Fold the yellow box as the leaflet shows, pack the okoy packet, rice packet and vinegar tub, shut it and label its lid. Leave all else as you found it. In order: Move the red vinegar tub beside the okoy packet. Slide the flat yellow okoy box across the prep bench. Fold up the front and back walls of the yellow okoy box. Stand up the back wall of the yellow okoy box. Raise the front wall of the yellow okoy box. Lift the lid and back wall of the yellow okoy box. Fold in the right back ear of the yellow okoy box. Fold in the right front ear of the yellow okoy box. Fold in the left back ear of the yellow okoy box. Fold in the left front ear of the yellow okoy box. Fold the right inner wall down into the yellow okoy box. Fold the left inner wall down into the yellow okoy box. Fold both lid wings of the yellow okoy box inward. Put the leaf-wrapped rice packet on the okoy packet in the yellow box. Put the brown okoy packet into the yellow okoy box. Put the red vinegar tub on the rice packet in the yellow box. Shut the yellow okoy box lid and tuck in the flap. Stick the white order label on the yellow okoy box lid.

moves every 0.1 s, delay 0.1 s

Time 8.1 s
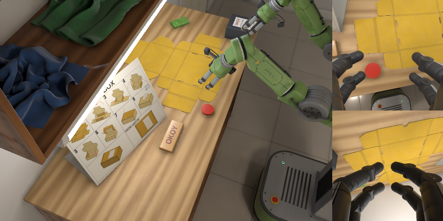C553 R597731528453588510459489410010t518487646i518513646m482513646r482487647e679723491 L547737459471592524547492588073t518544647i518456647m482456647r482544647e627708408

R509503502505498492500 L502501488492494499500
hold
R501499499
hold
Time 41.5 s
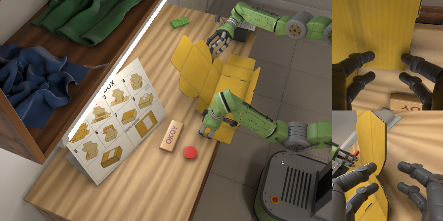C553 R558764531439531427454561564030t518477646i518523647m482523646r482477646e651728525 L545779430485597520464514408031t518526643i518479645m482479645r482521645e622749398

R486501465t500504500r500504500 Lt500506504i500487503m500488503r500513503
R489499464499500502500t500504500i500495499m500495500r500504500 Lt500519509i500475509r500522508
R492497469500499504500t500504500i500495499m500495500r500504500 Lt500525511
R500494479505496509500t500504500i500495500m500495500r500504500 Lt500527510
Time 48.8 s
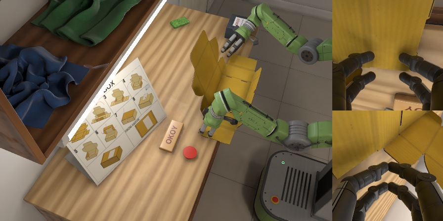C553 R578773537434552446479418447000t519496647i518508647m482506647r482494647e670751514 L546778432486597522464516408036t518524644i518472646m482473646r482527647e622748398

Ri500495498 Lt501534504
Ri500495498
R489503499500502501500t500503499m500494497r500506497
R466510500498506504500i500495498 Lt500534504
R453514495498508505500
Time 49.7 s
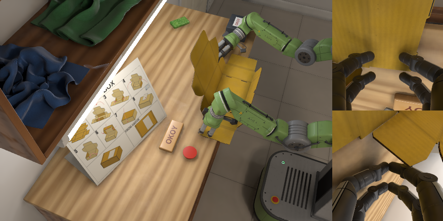C553 R563777531427547450479416450000t519496647i518509647m482506647r482494647e667752510 L546778432486597522464516408036t519524644i518472646m482473646r482527647e622748399

R532502485496489494500 L502517496
R532499485497488493500i500495498
R530494483497487493500m500494498
R525489479498487493500t500502499i500496498m500495498r500505498 Lt500528503
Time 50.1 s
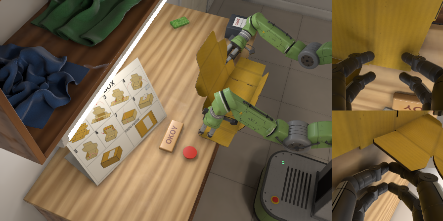C553 R577777524440550438479415451000t519496646i518509646m482506646r482494646e670753510 L545778431486597521464515408041t518529646i518472646m482473646r482527647e622748399

R519487473500490493500 Lt500527503
R511489467502492494500 Lt500526503
R502492463503495495500r500504498 Lt500525503
R492496463503498497500m500496498 Lt500523503
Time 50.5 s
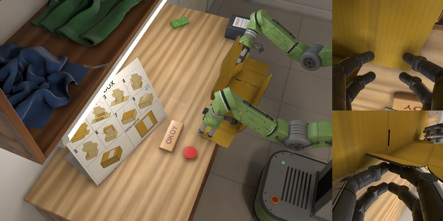C553 R585773513452556432479418448000t519495646i518508646m482506646r482494646e671754505 L545778431485597521464514408042t518530646i518472646m482473646r482527647e622748399

R484502466503499498500 Lt500521503
R479507471503500499500t500505497i500493497m500492496r500508496 Lt501520503
R477510478t500517491i500477488m500475486r500525486 Lt501519503
R480510485502501500500t500527482i500462473m500461471r500539471 Lt501518503
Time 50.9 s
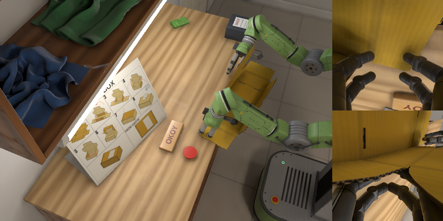C553 R579774500454560434477421444000t519496646i518508646m482506646r482494646e669755500 L545778431485597521464514408042t518530646i518472646m482473646r482527647e622748399

R488506493t500531477i500457465m500456463r500544463 Lt501517504
R495503498m500457464 Lt500517504
R498501499t500530478 Lt500516504
Ri500457466 Lt500516504
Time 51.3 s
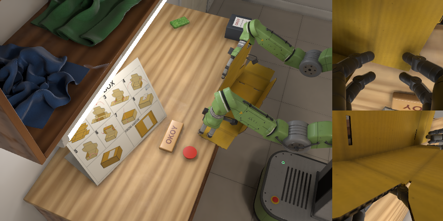C553 R575776497454561435477421443000t519498645i518507645m482504645r482495645e667754499 L545778431485597520464514408041t518529646i518472646m482473646r482527647e622748399

Rr500544464 Lt501515504
R503498503m500456465 Lt501515504
R515492513500500499500t500526482i500462472m500461471r500539470 Lt501514504
R528488523500498498500t500520487i500470480m500469479r500532478
R536490531501497497500t500513492i500478488m500477486r500523486 Lt500514504
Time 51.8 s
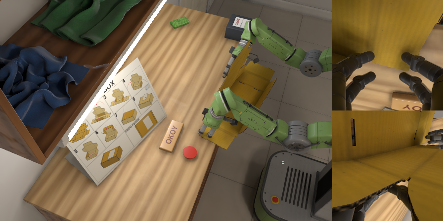C553 R579773501454561435476421443000t519498645i518507645m482504646r482495646e670754501 L545778431485597520464514408039t519527646i518472646m482473646r482527647e622748399

R541495534503496496500t500511494i500481490m500480489r500520489
R546498532505496495500t500523485i500466476m500465474r500536474
R546500526505496494500t500530478i500458466m500457463r500544463 Lt500513503
R537503516505497495500i500458466
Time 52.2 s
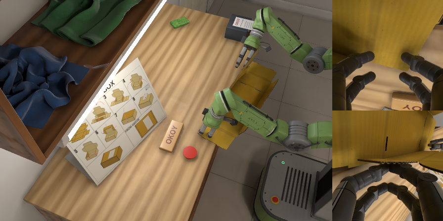C553 R598771514460566437475426438000t519497645i518507645m482504645r482495646e676753504 L545778431485597520464514408039t518527646i518472646m482473646r482527647e622748399

R528504509504497495500t500530478m500457464
R524503505504497495500 Lt501512504
R526503503504497495500
R536508494504497494500i500457466m500456464r500544463 Lt501512504
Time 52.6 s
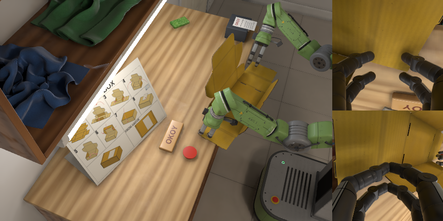C553 R611772519466572439473431433000t519498645i518507645m482504645r482495646e682745501 L545778431485597520464514408039t518527646i518472646m482473646r482527647e622748399

R543513484504496494500 Lt501512504
R527512474502497495500t500527481i500460470m500460468r500541467e522487473
R502508471t500521486i500468478m500467476r500534476e510495482
R478504483497501502500t500515491i500476486m500475484r500526484e496499498 Lt501511503
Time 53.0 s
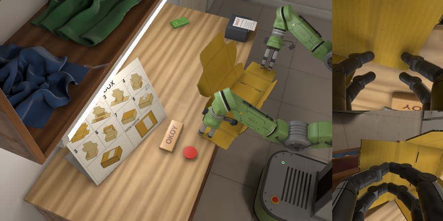C553 R624776512473576441470436429000t519498645i518507645m482504645r482495646e691740491 L545778431485597521463514408039t518527646i518472646m482473646r482527647e622747399

R465503499493503507500t500508494i500485492m500484490r500517490e487506511 Le507508497
R459499508494505509500t500501498i500495497m500494496r500507496
R459496508496507509500t500498500i500501500m500498499r500502499
R459493502499507507500t500499500m500498499r500502499
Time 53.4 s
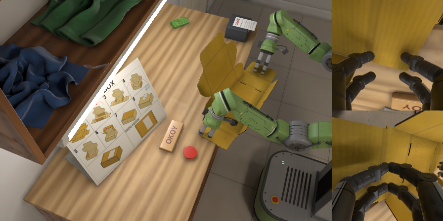C553 R611777511464569438474428435000t519495645i518507645m482506645r482494646e686743496 L545778431485597520464514408039t519527646i518472646m482473646r482527647e622747398

R460491495500505505500m500498499
R464491484500504504500t500506497i500491496m500490494r500510494 Lt500510503
R470493475t500497501i500502502m500502501r500497501
R479498467500500500500m500503501
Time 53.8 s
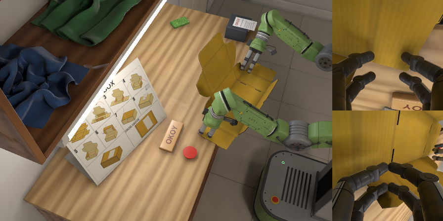C553 R596773507456566439474426438000t519495644i518507645m482506645r482494645e681744496 L545778431485597520464514408039t519527646i518472646m482473646r482527647e622747399

R487501463499498498500i500502501
R497506465499498498500i500498500m500501500r500500501
R503509471499498499500t500500501i500497500m500499501r500501500
R504507483t500501500i500497500r500502499
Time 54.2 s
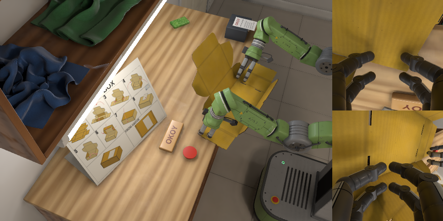C553 R592774493459567438474426438002t519491646i518509647m482509646r482491647e682745491 L545778430485597520464514408038t518526646i518472646m482473646r482527647e622747399

Rt500497500i500497500m500498500r500502499
Rt500510494i500483491m500484491r500517491
Rt500523486i500467477m500468477r500533478 Lt501510504
Rt500531479i500460465m500459465r500542465
